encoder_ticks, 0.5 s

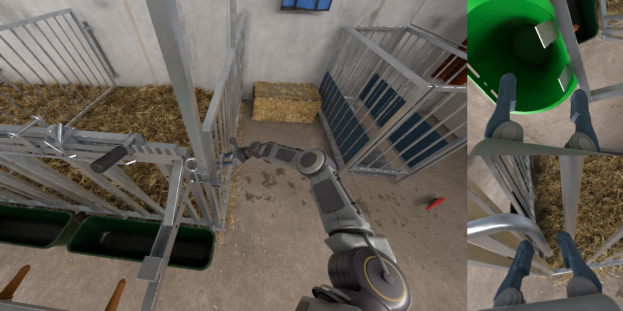R joints 91 52 40 57 -20 -31 102, 564 -364 828, 68 51 -53, 61 -80 0, 32. L joints 158 20 14 85 59 -63 127, 404 320 1068, 1 -1 -100, -5 -100 1, 72. Torso joints 409. Base. Head -47 51. Camera 212 -55 1446, 43 -46 -78, -73 -68 0
3086,2639,2503,2697,1818,1695,3206,32,3841,2278,2209,3020,2719,1333,3496,72,409,0,0,2048,1514,2632

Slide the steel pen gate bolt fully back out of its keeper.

3228,2742,2418,2827,1860,1687,3151,42,3841,2278,2210,3021,2719,1334,3497,72,409,0,0,2048,1514,2632
